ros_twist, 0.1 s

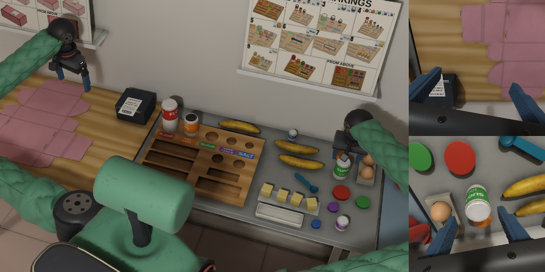R 778 -292 105, 19 5 -98, -26 97 0, 65. L 480 617 243, 0 0 -100, 0 100 0, 110. Camera -393 -442 1359, 58 35 -73, 52 -85 1

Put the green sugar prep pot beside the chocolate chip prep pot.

right_twist: {linear: {x: 0.010, y: 0.009, z: -0.052}, angular: {x: 0.00, y: 0.00, z: 0.00}}
right_gripper: {position: 0.065}
left_twist: {linear: {x: 0.000, y: 0.000, z: 0.000}, angular: {x: 0.00, y: 0.00, z: 0.00}}
left_gripper: {position: 0.110}
